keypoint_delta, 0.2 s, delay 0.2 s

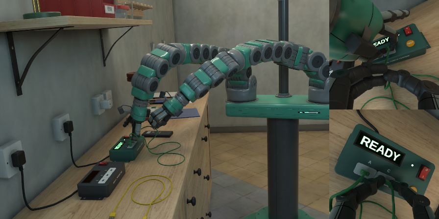R -161 417 1360, -30 95 11, -30 -20 93, 48, tips 0 -6 143, 12 103 128, -12 14 147. L -79 372 1355, -78 62 -7, 30 47 83, 0, tips 0 7 130, 12 -3 130, -12 -2 132. Camera 1279, -2 22 98, 100 8 0

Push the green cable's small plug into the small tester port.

R500501500496497514505503487t500504498i500500500m500492497 L500500500t500497498i500501500m500504498
